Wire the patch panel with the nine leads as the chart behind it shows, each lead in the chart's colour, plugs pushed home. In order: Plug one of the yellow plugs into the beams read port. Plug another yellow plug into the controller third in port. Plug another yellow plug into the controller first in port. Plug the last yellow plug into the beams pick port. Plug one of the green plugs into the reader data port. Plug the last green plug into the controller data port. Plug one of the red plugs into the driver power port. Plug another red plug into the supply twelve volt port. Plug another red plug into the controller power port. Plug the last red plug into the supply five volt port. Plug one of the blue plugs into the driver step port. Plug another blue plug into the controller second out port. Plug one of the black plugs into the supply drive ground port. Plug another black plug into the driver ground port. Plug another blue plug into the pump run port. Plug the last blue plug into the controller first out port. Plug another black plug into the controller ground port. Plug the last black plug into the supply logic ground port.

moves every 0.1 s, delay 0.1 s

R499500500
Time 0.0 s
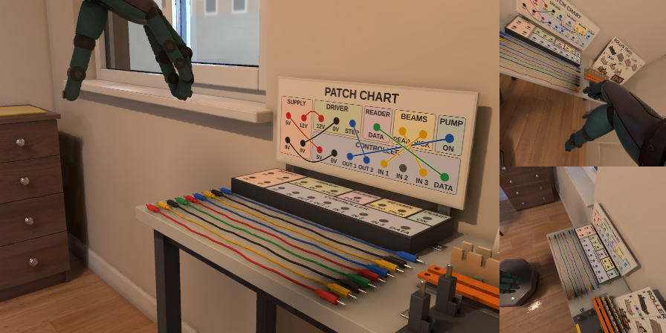C515 R463517386500600500592500538096t515488623i521606624m504606625r487607622l472604602e362426350

R499497500
R500491500e500491500
R500482500e500482500
R500474500e500475500
R499468500e497473501
R499468500e497474501
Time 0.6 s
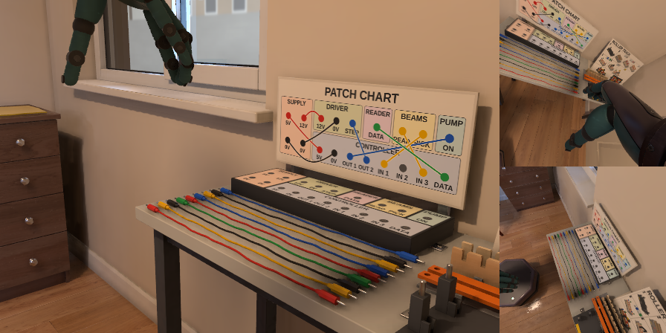C515 R463510386500600500592500538096t515488623i521606624m504606625r487607622l472604602e362419351

R499472500e499475500
R499475500e500475500
R499476500e501475500
R499477500e501475500
R499481500e503476499
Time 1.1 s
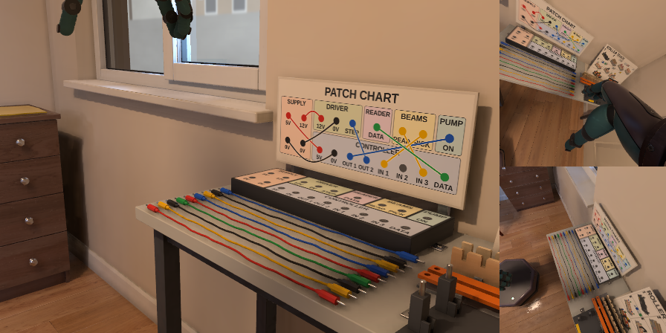C515 R463498386500600500592500538096t515488623i521606624m504606625r487607622l472604602e362408351

Re503483499
R500495500
hold
hold
hold
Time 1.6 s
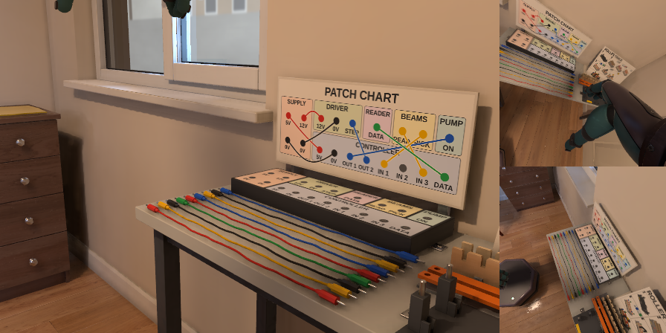C515 R463494386500600500592500538096t515488623i521606624m504606625r487607622l472604602e363403351

B502499502
B511497509
B523493519
B536489529
B546486537
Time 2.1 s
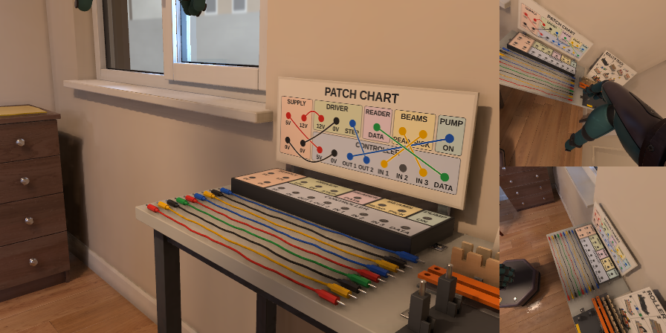C515 R469494391500600500591500542096t515488623i521606624m504606625r487607622l472604602e368404352

B553484543
B557483547
B559483548
R499500501 B557484547
B552485543
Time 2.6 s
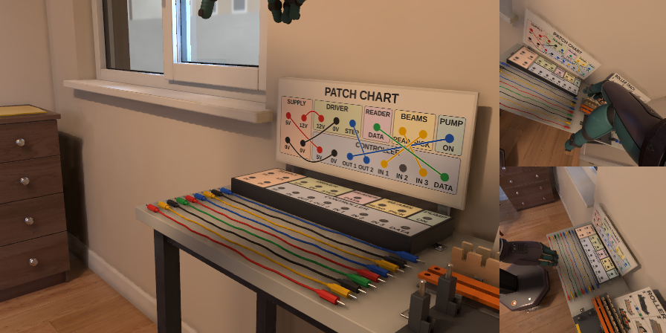C515 R502494420500600500581500558096t515488623i521606624m504606625r487607622l472604602e411403363

B544487537
B535489529
B523493519
B510497509
hold
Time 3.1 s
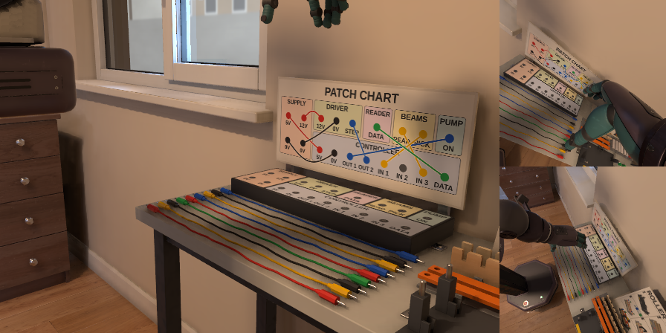C515 R515494437500600500576500565096t515488623i521606624m504606625r487607622l472604602e429403372

hold
hold
hold
hold
hold
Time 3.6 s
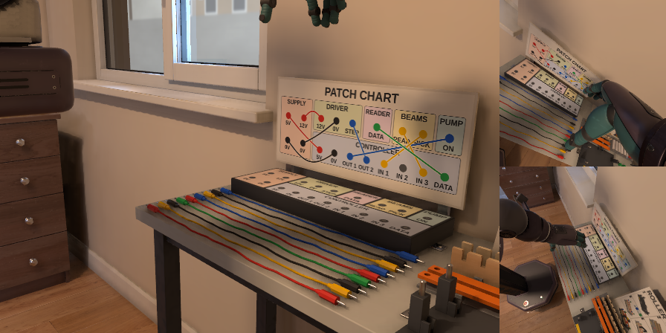C515 R514494437500600500576500566096t515488623i521606624m504606625r487607622l472604602e430403372

hold
hold
Ri498500500m500487500r500495501
Ri496500500m500461491r500472499l501485506
Ri495500500m501444468r501440477l505454502
Rm502455454r502442452l507437477
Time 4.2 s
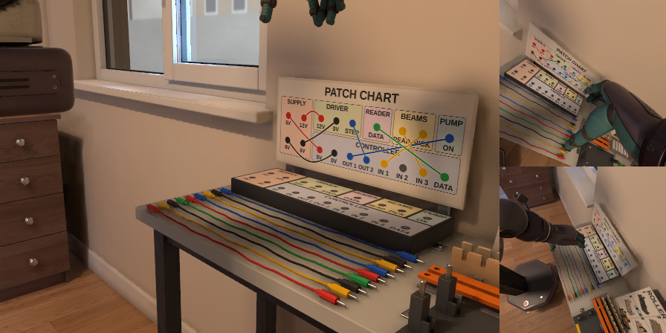C515 R514494437500600500576500566089t515488623i518605624m504578621r487587622l473595607e430403372

Ri498500500m502478461r505468448l506454454
Rr502494469l504483460
Rr500500490l501499481
Rm500500498r500500498l500501494
R502504501498499499500t500509501i500491501r500500498l501500496
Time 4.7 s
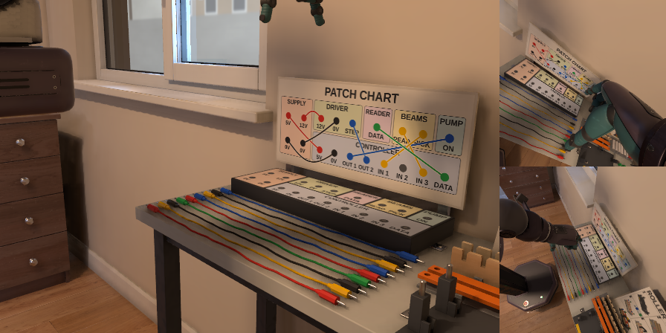C515 R514494437500600500576500565072t515488623i515605624m506544575r490540568l478538563e430403372

R507514504494498496500t500512501i500489501
R510524508489496492500t500514501i500486501r500500499
R510528512486493490500t500512500i500487500
R506528514485491489500t500513500i500487500
R503528515485489489500t500513500i500488500
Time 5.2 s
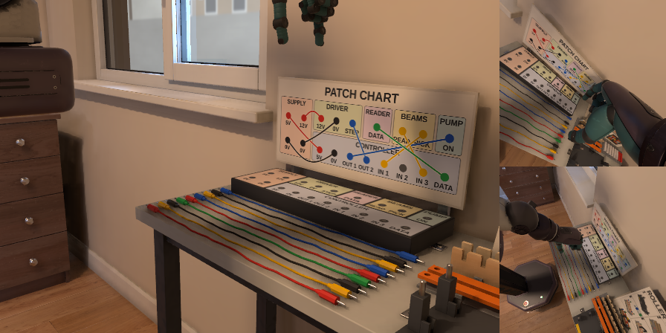C515 R518502440509599487572503570045t515505624i515587625m506544575r490540566l479539560e435401381

R500527514486489490500t500512500i500488500
R499525513488488492500t500510500i500488500
R498523510490489494500t500509500i500488500
R498523508491489496500t500509500i500489500
R497524506492488497500t500510500i500495500
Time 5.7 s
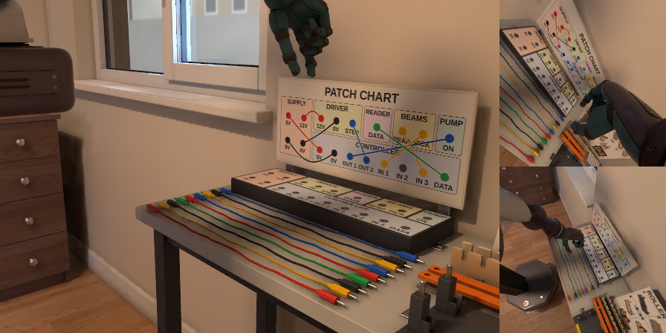C515 R519515445526592471558509581017t515523625i516566625m506544574r490540566l479539560e442398406

R497525505493487497500t500509500i500495500
R498525501494485498500t501506498i501492498m500500499l500501499
R500526497495482498500t500502500i500497500m500499500l500501500e518509519
R504525489498481500500t501508498i501492498m500500499r500500499l500500499e526512498
R508521483501480501500t499500501i499503501m500500501r499500500l500500501
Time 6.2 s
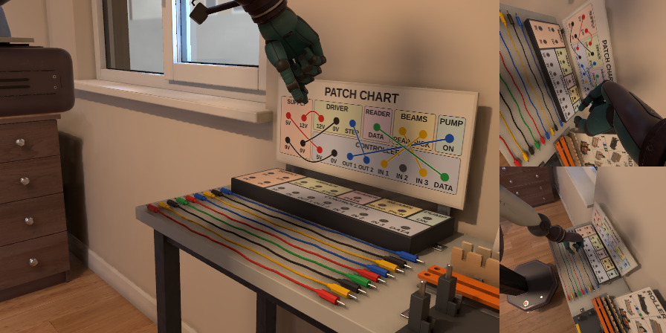C515 R519525446535589470540515590004t516532624i516559625m506543574r490540566l479539559e446400417

R512515476505481503500t500504499i500496499m500500499r500500499l500500499
R516508469509482505500t499497501i499505501m500500501r500500501l500500501
R521504463511484506500
R525503460511487507500
R523503464509491506500
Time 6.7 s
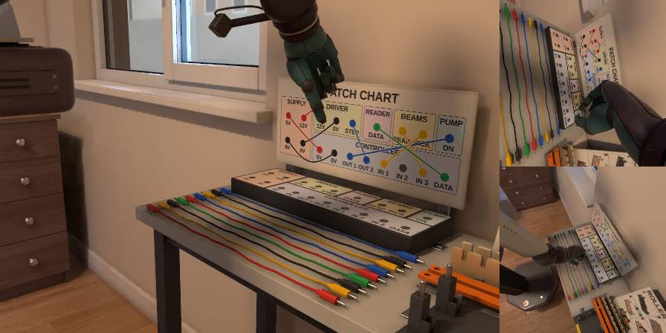C515 R528531434535593491511505599004t515533624i515561625m506544575r490540566l479539560e461408407

R514502477506495504500
hold
hold
R499499500m500500499
hold
